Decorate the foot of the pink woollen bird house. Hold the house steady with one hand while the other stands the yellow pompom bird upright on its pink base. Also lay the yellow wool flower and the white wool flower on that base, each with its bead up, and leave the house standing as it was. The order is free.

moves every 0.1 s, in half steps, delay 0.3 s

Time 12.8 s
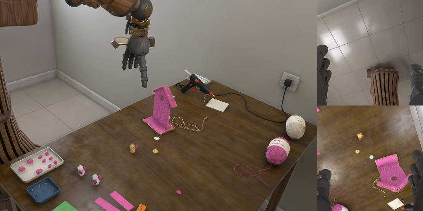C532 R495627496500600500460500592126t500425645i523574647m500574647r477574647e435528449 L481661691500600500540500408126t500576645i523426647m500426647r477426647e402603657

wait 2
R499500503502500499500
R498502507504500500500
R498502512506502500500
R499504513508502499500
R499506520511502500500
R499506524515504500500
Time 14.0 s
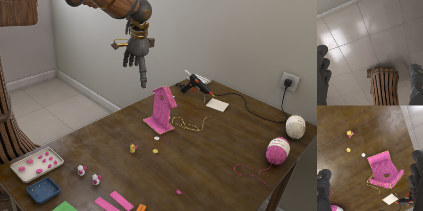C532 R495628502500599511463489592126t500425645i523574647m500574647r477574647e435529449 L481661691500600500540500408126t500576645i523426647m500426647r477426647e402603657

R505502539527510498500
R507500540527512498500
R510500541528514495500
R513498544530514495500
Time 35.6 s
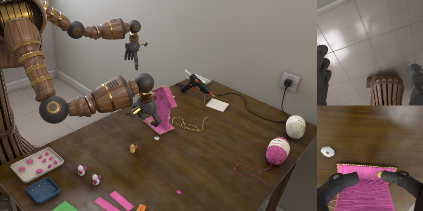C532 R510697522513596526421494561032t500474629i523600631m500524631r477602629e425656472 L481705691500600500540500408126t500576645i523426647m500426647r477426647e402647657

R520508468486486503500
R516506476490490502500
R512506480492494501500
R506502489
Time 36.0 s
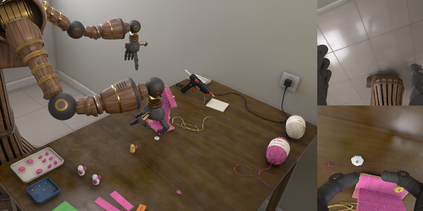C532 R517700510506599514412499548032t500474629i523600631m500524631r477602629e431656477 L481705691500600500540500408126t500576645i523426647m500426647r477426647e402647657

hold
hold
R498500501500498500500
hold
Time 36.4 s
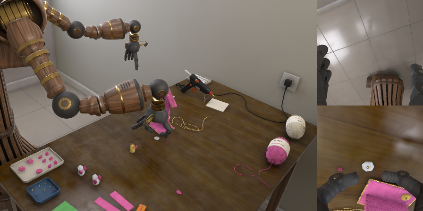C532 R519701507505599509411500545032t500474629i523600631m500524631r477602629e434655479 L481705691500600500540500408126t500576645i523426647m500426647r477426647e402647657

R500506500500500500500
R500516500
R500522500
R500522500
R500518500
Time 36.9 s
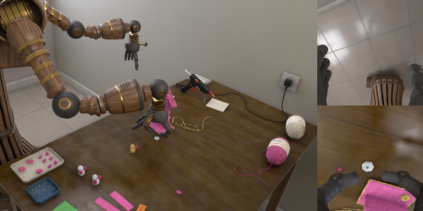C532 R519702507505599509410500544032t500474629i523600631m500524631r477602629e434655479 L481705691500600500540500408126t500576645i523426647m500426647r477426647e402647657

R500514500
R500508500
Ri500502498
Ri500502498
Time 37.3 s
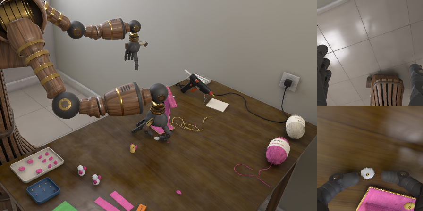C532 R519707507505599509410500544032t500474629i523600631m500524631r477602629e433657481 L481705691500600500540500408126t500576645i523426647m500426647r477426647e402647657

hold
Ri500503497
Rt500505500i500502498m500495500
hold
Rt500505500m500495500
Rm500495500
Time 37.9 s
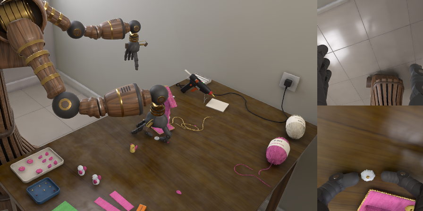C532 R519708507504599509410500544031t500474629i523601631m500524631r477602629e434657481 L481705691500600500540500408126t500576645i523426647m500426647r477426647e402647657

Rt500503500m500495500
Rt500503500m500495500
Rt500504500m500495500
Rt500504499m500495500
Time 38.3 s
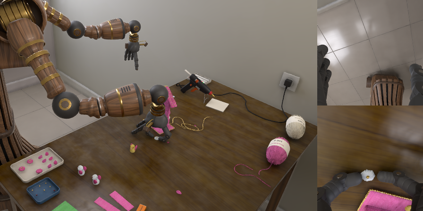C532 R519708507504599509410500544020t500479629i523601631m500517631r477602629e434657481 L481705691500600500540500408126t500576645i523426647m500426647r477426647e402647657

Rt500500499m500499500
R500500500i500501499m500499499r500499501
Rr500498502
Rt500501499m500498499
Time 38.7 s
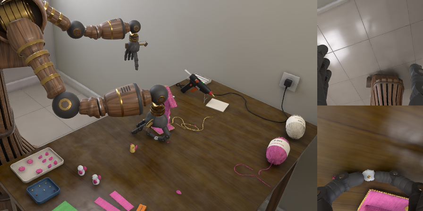C532 R519708507504599509410500544014t500482630i523601631m500513631r477602629e434657481 L481705691500600500540500408126t500576645i523426647m500426647r477426647e402647657

Ri500500499r500498502
hold
hold
Ri500501499r500499501
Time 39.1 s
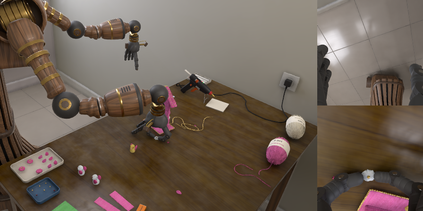C532 R519708507504599509410500544014t500481629i523600631m500513631r477601631e434657481 L481705691500600500540500408126t500576645i523426647m500426647r477426647e402647657

hold
hold
R500490500r500501499
R500480500
R500468504
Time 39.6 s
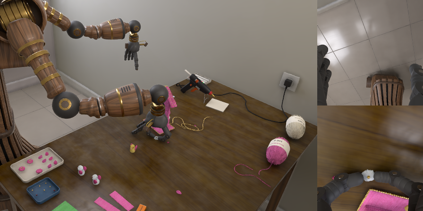C532 R519707507504599509410500544014t500481629i523600632m500513631r477600632e434657481 L481705691500600500540500408126t500576645i523426647m500426647r477426647e402647657

R499462509502502499500r500499500
R498464516507508497500r500499501
R498472522516516496500
R496484527520522496500
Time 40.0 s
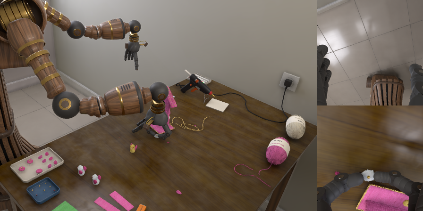C532 R519704507505599509410500544014t500481629i523598633m500513631r477600631e434656480 L481705691500600500540500408126t500576645i523426647m500426647r477426647e402647657

R497494529524526495500
R498500533525528492500r500501499
R500506532524526495500
R504514531519520494500
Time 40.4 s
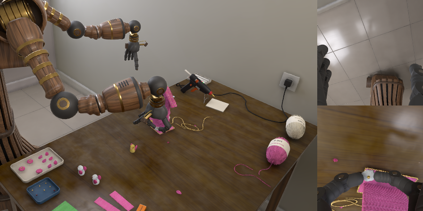C532 R519698512509598518416497554014t500481629i523598633m500513631r477600632e433655477 L481705691500600500540500408126t500576645i523426647m500426647r477426647e402647657

R507520528514512497500t500501500r500499500
R508522520506506498500r500499501
R510522513502502499500r500499501
R506520509
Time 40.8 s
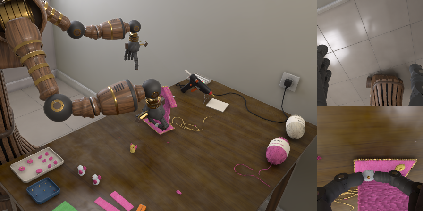C532 R519699519518593531427491568014t500481629i523598633m500513631r477600631e429655473 L481705691500600500540500408126t500576645i523426647m500426647r477426647e402647657

R504514505
R503506503
hold
hold
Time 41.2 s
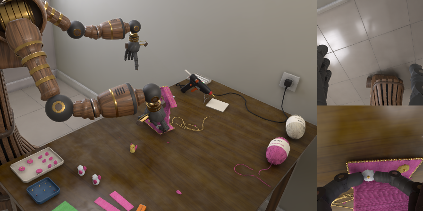C532 R521704523519592534429489569014t500481629i523598633m500513631r477599632e428658477 L481705691500600500540500408126t500576645i523426647m500426647r477426647e402647657

hold
Ri500502499m500499500
Rt500499500i500501500m500499500
Rt500498500m500502500
Rt500497500m500503500
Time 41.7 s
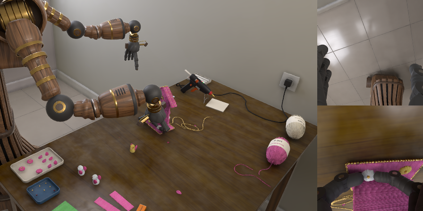C532 R522705523519592534429489569014t500481629i523598633m500513631r477599632e429659479 L481705691500600500540500408126t500576645i523426647m500426647r477426647e402647657

Rt500494500m500509500r500501499
Rt500494500i500503497m500510500r500502498
Ri500504496r500503498
Rt500498500
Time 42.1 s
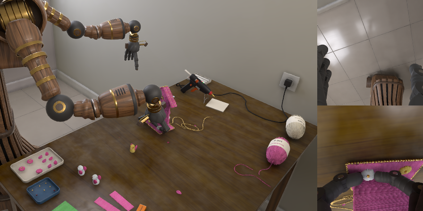C532 R522705523519592534429489569016t500480629i523598634m500514631r477599632e429659478 L481705691500600500540500408126t500576645i523426647m500426647r477426647e402647657

Rr500501499
Ri500505495r500501499
hold
Rr500503497
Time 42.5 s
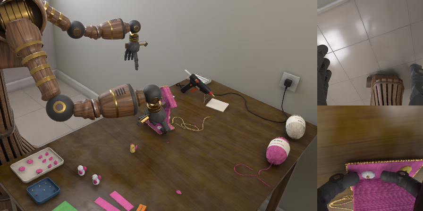C532 R522705523519592534429489569031t500475629i523597634m500523631r477602630e429659478 L481705691500600500540500408126t500576645i523426647m500426647r477426647e402647657

hold
hold
Rr500503497
hold
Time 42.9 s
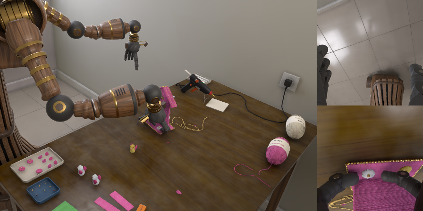C532 R522705523519592534429489569032t500474629i523597634m500524631r477601631e429659478 L481705691500600500540500408126t500576645i523426647m500426647r477426647e402647657

R497496499
R497488499
R496478495
R491472493
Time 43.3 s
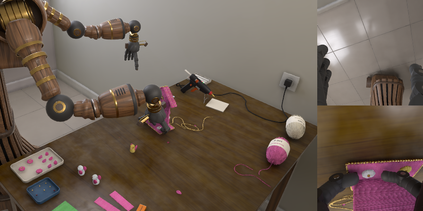C532 R522705523519592534429489569032t500474629i523598634m500524631r477600631e429659478 L481705691500600500540500408126t500576645i523426647m500426647r477426647e402647657

R486474491
R485476489
R490484491
R496492495
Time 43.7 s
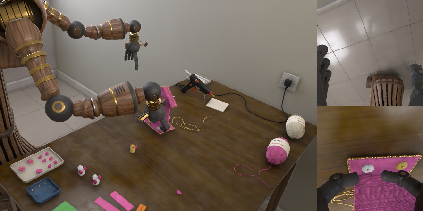C532 R521701522519592534429490569032t500474629i523598634m500524631r477600631e428657476 L481705691500600500540500408126t500576645i523426647m500426647r477426647e402647657

hold
hold
R500500504499502498500t500496500m500504500
R498500507t500490503m500512505
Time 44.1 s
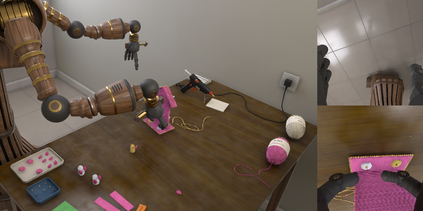C532 R518697520519592534429490569032t500474629i523598634m500524631r477600631e427655471 L481705691500600500540500408126t500576645i523426647m500426647r477426647e402647657

R498500507499502498500t500486510m500516514
R498500507499504498500t500474515m500521513
R499500509499504498500t500471512m500527509
R500500511499504496500t500471507m500524504
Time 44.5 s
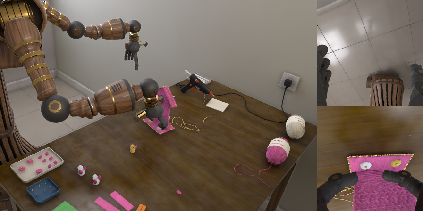C532 R518698521520592533429490570039t500471630i523598634m500528632r477600631e427655472 L481705691500600500540500408126t500576645i523426647m500426647r477426647e402647657

R500498511497504497500t500476503m500524502
R500500511497504497500t500485500m500516500
R500500511499506496500
R498500512t500496499
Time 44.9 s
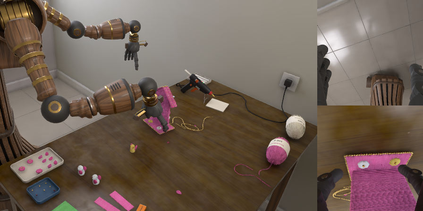C532 R519698523523592532431492572099t500441645i523598634m500558647r477600631e426656473 L481705691500600500540500408126t500576645i523426647m500426647r477426647e402647657

R497498510499504498500
R499500509499504496500
R499502509499504496500
R499500509499504498500
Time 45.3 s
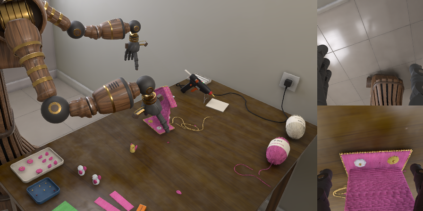C532 R518698525526592530433495574126t500426645i523598634m500574647r477600631e426658475 L481705691500600500540500408126t500576645i523426647m500426647r477426647e402647657

R499498509499504498500
R500498506
R500500506499502498500
R500500506499504498500
